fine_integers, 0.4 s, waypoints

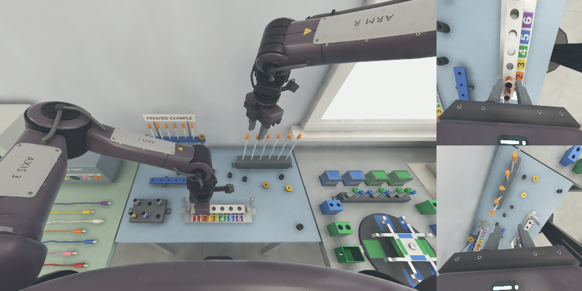R 515 -125 1162, 0 1 -100, -86 -50 0, 38. L 355 50 918, 0 0 -100, -100 0 0, 29. Base. Head 0 52. Camera 132 -1 1582, 61 0 -79, 0 -100 0
51540,-12506,116203,-27189,15606,37,3790,35522,4992,91834,-22147,22233,2,2850,0,0,0,-4,9069

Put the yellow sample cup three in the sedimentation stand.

51537,-12518,116208,-27192,15607,34,3790,31859,7802,96993,-22156,22218,-10,3250,0,-8,-2,0,9071
